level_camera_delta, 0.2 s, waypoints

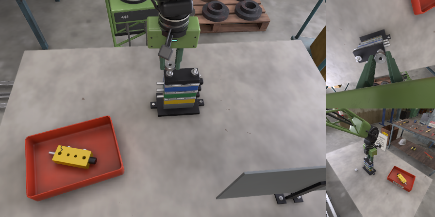R 31 456 415, 0 100 0, -100 0 -5, 28. Base. Camera 638, 3 85 53, 100 -3 0

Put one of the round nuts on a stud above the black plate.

R500507500500500500496 B500500500
